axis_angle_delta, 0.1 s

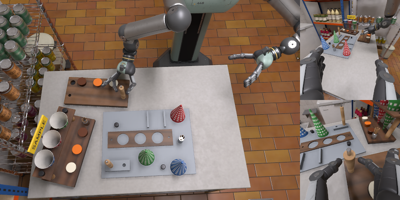R 525 -467 116, 81 -24 -54, -27 -96 2, 40, tips 0 -29 145, 23 96 135, 0 28 147, -23 103 129. L 512 83 260, 29 -90 -34, -96 -27 -9, 126, tips 0 76 145, 23 -74 147, 0 -74 147, -23 -74 147. Base. Camera 1062 -355 1255, -39 2 -92, 4 100 1

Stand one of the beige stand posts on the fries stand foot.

right position: 0.1 0.0 0.5; rotation: 0.11 0.99 -0.01 1.2; gripper: 4.0; thumb: 0.0 0.0 0.0; index: 0.0 0.3 -0.3; middle: 0.0 0.0 0.0; ring: 0.0 -0.1 0.1
left position: 0.0 0.0 0.0; rotation: 0.28 -0.96 0.00 0.1
base: 0.0 0.0 0.0
